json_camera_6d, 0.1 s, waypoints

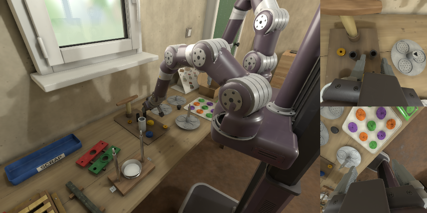R 358 -154 992, -1 85 53, 99 -7 14, 94. L -88 19 1040, -37 34 87, 84 -28 47, 43. Base. Camera 666, 1 -85 -53
{"right": {"position": [0.358, -0.154, 0.992], "rotation": [-0.157, -0.523, 0.838, 0.988, -0.075, 0.139], "gripper": 0.094}, "left": {"position": [-0.088, 0.019, 1.040], "rotation": [-0.402, -0.898, 0.179, 0.837, -0.282, 0.468], "gripper": 0.043}, "base": [0.000, 0.000, 0.000]}

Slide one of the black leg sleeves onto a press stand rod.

{"right": {"position": [0.357, -0.153, 0.993], "rotation": [-0.158, -0.524, 0.837, 0.987, -0.076, 0.139], "gripper": 0.094}, "left": {"position": [-0.102, 0.036, 1.074], "rotation": [-0.416, -0.892, 0.179, 0.833, -0.294, 0.469], "gripper": 0.043}, "base": [0.000, 0.000, 0.000]}
